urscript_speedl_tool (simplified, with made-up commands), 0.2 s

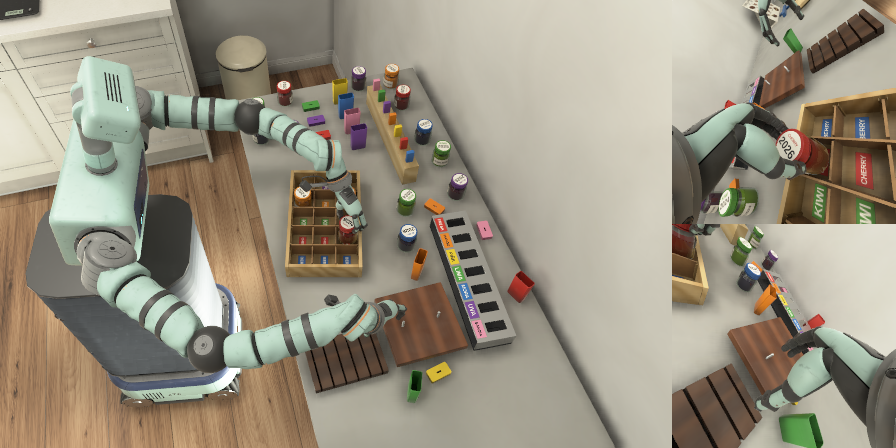R 107 1176 531, 0 100 0, 82 0 58, 72, tips 12 -3 105, 18 81 105, 3 82 105. L 37 1200 823, -2 100 -2, -71 0 71, 39, tips 12 -11 104, 18 -63 105, 3 -62 105. Base. Camera 2158, 0 82 57, 100 0 0

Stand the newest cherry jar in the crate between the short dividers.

right: speedl(in_tool([0.000, 0.000, 0.000, 0.00, 0.00, 0.00]), a=5)
right: rq_move(27)
right: set_thumb([0.000, 0.000, 0.000])
right: set_index([0.000, 0.000, 0.000])
right: set_middle([0.000, 0.000, 0.000])
left: speedl(in_tool([-0.003, 0.000, 0.103, 0.00, 0.00, 0.00]), a=5)
left: rq_move(177)
left: set_thumb([0.000, 0.000, 0.000])
left: set_index([0.000, 0.000, 0.000])
left: set_middle([0.000, 0.000, 0.000])
set_base([0.000, 0.000, 0.00])
